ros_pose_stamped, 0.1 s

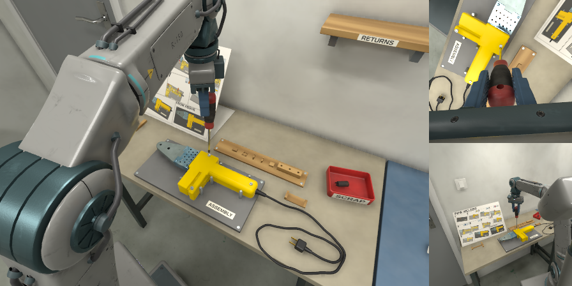R 485 115 230, 0 0 -100, 70 71 0, 31. Camera 192 -193 567, 49 46 -74, 67 -74 -3
pose: {position: {x: 0.4847, y: 0.1149, z: 0.2300}, orientation: {x: -0.378, y: -0.926, z: 0.000, w: 0.002}}
gripper: {position: 0.0309}

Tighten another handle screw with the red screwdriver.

pose: {position: {x: 0.4839, y: 0.1141, z: 0.2295}, orientation: {x: -0.108, y: -0.994, z: 0.001, w: 0.002}}
gripper: {position: 0.0216}
